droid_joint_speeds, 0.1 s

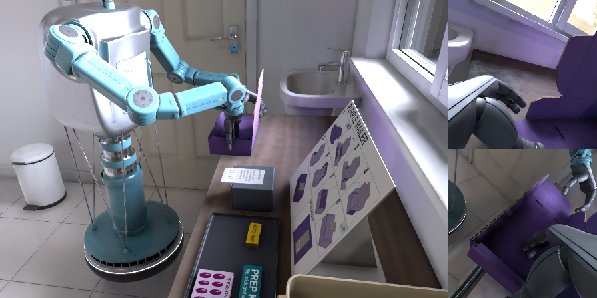R joints 64 9 -57 66 64 -83 -55, 526 -42 31, 5 -28 -96, -14 95 -28, 88, tips 15 -4 124, 21 100 125, 4 97 125. L joints 12 35 -5 87 95 -42 4, 522 251 37, 12 -87 -47, -99 -14 0, 62, tips 15 -8 124, 21 -85 125, 4 -85 125. Torso joints 265. Base. Camera 870 -1091 586, -30 84 -46, 95 32 -4

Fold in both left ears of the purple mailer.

[0.00, 0.00, 0.00, 0.00, 0.00, 0.00, 0.00, 0.04, 0.000, 0.000, 0.000, 0.000, 0.000, 0.000, 0.000, 0.000, 0.000, -0.04, -0.01, -0.06, 0.14, -0.13, 0.09, 0.16, 0.35, 0.000, 0.000, 0.000, 0.000, 0.000, 0.000, 0.000, 0.000, 0.000, 0.000, 0.000, 0.000, 0.00]
